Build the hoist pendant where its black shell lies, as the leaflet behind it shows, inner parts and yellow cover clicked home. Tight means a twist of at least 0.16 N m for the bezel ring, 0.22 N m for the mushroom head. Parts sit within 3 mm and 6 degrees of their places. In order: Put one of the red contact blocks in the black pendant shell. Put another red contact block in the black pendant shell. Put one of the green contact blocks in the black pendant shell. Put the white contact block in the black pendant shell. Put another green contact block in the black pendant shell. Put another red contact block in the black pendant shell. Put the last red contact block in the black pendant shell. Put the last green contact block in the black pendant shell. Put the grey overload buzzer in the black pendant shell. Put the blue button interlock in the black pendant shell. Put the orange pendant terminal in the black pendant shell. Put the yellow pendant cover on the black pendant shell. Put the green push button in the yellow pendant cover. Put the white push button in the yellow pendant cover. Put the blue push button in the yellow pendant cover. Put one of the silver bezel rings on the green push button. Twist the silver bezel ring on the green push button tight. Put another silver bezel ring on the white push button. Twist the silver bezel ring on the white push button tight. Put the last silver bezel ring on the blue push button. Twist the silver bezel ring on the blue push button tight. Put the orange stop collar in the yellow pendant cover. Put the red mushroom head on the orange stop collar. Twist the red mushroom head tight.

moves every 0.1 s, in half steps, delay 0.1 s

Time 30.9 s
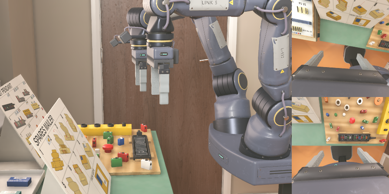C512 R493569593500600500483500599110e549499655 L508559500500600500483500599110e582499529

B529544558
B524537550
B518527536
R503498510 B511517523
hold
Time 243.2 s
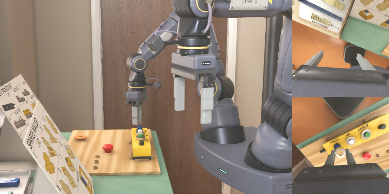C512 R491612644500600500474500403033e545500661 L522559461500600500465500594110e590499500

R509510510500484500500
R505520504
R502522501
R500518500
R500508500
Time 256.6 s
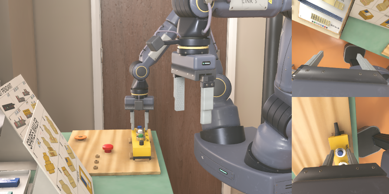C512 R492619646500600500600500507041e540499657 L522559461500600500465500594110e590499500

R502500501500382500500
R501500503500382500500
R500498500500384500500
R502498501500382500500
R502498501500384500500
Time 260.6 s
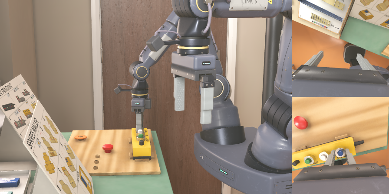C512 R492619646500600500523500597033e541500658 L522559461500600500465500594110e590500500

R502500501499618502500
R502500501499616502500
R502500501500616500500
R502500501500618500500
R502500501500618500500
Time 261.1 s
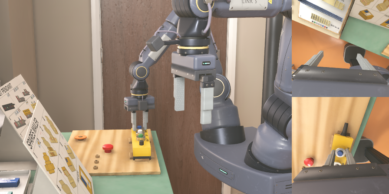C512 R492619646500600500597500526033e540500658 L522559461500600500465500593110e590500500

R502500501500616500500
R502500501500618500500
R502500501500620500500
R502500501500610500500
R502500501500570500500
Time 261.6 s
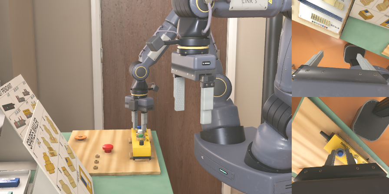C512 R492619646500600500568500427033e540499656 L522559461500600500465500594110e590499500

R502500501500524500500
hold
hold
R502500501500500500510
R502500501500500500508
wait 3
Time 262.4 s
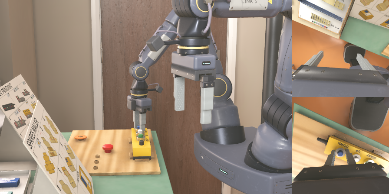C512 R492619646500600500553500415033e540499656 L522559461500600500465500594110e590499500

R502498501
R502498501500492500500
R502498501499452502500
R502498501499408502500
R502498501500386500500
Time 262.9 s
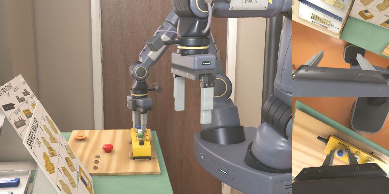C512 R492619646500600500564500423041e540499656 L522559461500600500465500594110e590499500

R502500501500382500500
R502500501500382500500
R502500501500380500500
R502498501500380500500
R502498501500380500500
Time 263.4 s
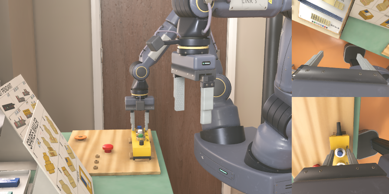C512 R492619646500600500598500519041e540499657 L522559461500600500465500594110e590499500

R502498501500384500500e500504511
R502500501500380500500
R501500503500382500500
R500500500500390500460
R502498501500432500500
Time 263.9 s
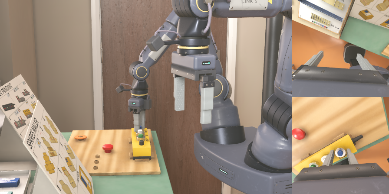C512 R492619646500600500538500593041e540500659 L522559461500600500465500594110e590499500

R502498501500474500500
hold
hold
hold
R502500501499508502500
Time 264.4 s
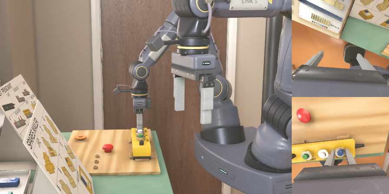C512 R492619646500600500497500600033e540500659 L522559461500600500465500594110e590499500

R502500501499548502500
R502500501500592500500
R502500501500614500500
R502500501500616500500
R502500501500620500500
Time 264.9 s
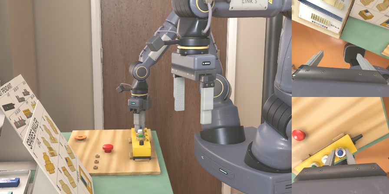C512 R492619646500600500550500587033e540500658 L522559461500600500465500594110e590499500

R502500501500620500500
R502500501500620500500
R502500501500618500500
R502500501500600500500
R502500501500576500500
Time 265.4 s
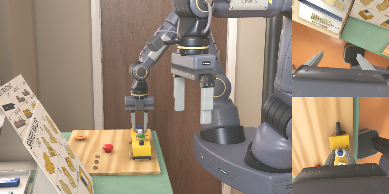C512 R492619645500600500600500505033e540499657 L522559461500600500465500594110e590499500

R502500501500556500500
R502500501500540500500
R502500501500528500500
R502500501500518500500
hold
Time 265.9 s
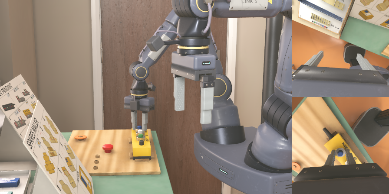C512 R492619646500600500586500449033e540499656 L522559461500600500465500594110e591499500

hold
R502500501500502500510
R502500501500502500508
hold
hold
hold
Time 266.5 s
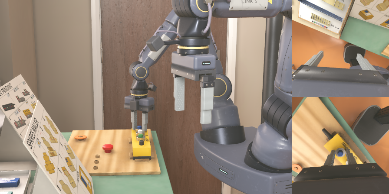C512 R492619646500600500584500446042e539499656 L522559461500600500465500594110e590499500

R502498501
R502496501
R502488501
R499478502
R489468502
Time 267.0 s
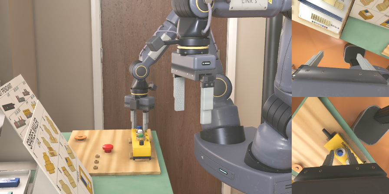C512 R492618646500600500584500446041e540499656 L522559461500600500465500594110e590499500

R473464505500498500510
R448474509
R425488514500496500519e453516507
R404496519500496500500e433526510
R392498523500496500500
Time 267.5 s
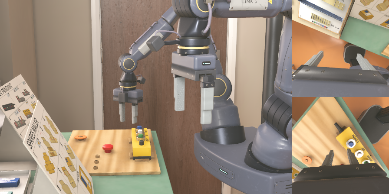C512 R478612648500600500585500448051e538500656 L522559461500600500465500594110e590499500

R386500521499494502500
R383500520499494502500
R384502521499494502500
R386504521499494502500
R404516519
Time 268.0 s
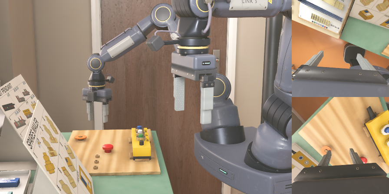C512 R448612653500600499588499452060e516511657 L522559461500600500465500594110e591499500

R424530516502496501500
R450540510
R471544505
R489532502
R499518502
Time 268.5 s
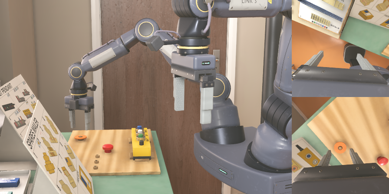C512 R432622656501600500589499454060e501525656 L522559461500600500465500594110e591499500

R502508501
hold
hold
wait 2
R503506499
R503514499
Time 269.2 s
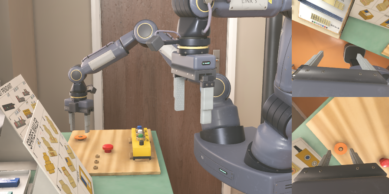C512 R432624656500600500589500454060e500526656 L522559461500600500465500594110e591499500

R503520499
R502520501
R502518501e495512509
R502514501e495510507
hold
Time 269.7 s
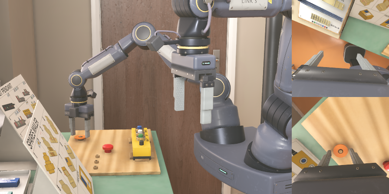C512 R432629656500600500589500454060e499528657 L522559461500600500465500594110e591499500

R501502498499500502460
R501500498499500502460
R502500501500500500460
hold
R503498499500500500460
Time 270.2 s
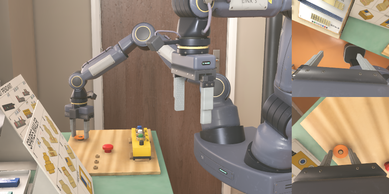C512 R432630656500600500589500454048e498529657 L522559461500600500465500594110e591499500

R503498499500500500490
R502496501500500500490
R502488501500500500490
R503474499
R508450494500498500500
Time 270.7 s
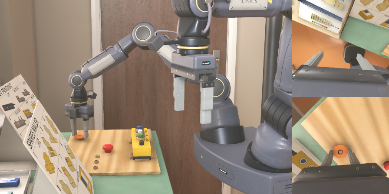C512 R432628656500600500589500454047e499528657 L522559461500600500465500594110e591499500

R515434488500496500500
R532438475500492500500
R551452459500488500500
R572472441500484500500
R587490429500480500500
